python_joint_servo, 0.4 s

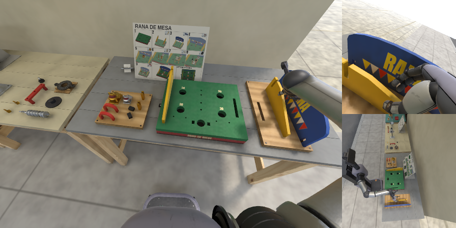R joints 120 66 47 79 -122 -68 127, 566 -505 78, 46 -5 -88, -10 -100 0, 27, tips 13 19 104, 20 59 105, 5 59 106, -9 34 55. Torso joints 715. Base. Camera 123 0 527, 58 2 -82, 3 -100 0
arm.servo_j([2.092, 1.154, 0.818, 1.386, -2.126, -1.183, 2.218])
arm.gripper.move(0.027)
arm.move_thumb(0.013, 0.019, 0.104)
arm.move_index(0.020, 0.059, 0.105)
arm.move_middle(0.005, 0.059, 0.106)
arm.move_ring(-0.009, 0.034, 0.055)
torso.move(0.715)
base.move(0.000, 0.000, 0.000)

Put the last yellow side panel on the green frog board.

arm.servo_j([1.977, 1.102, 0.790, 1.272, -2.115, -1.052, 2.257])
arm.move_middle(0.005, 0.060, 0.106)
